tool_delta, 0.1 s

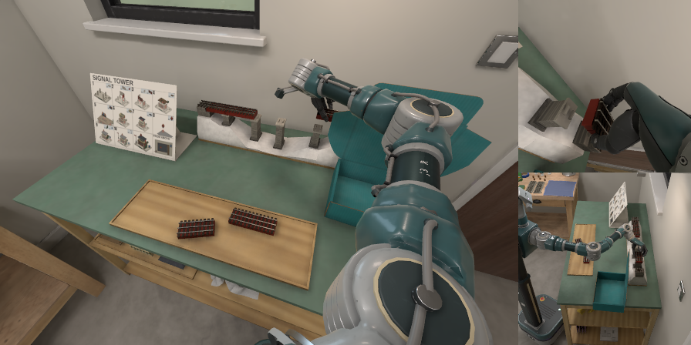R 247 399 686, 51 86 -8, 32 -10 94, 45, tips 15 15 124, 24 73 125, 6 78 126, -10 42 56, -22 42 51. Base. Head -42 46. Camera 609, 0 72 69, 100 0 0

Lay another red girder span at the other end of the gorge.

R490508515500500500486t501520497i498489498m500489498r500500500l500500500 B500500500
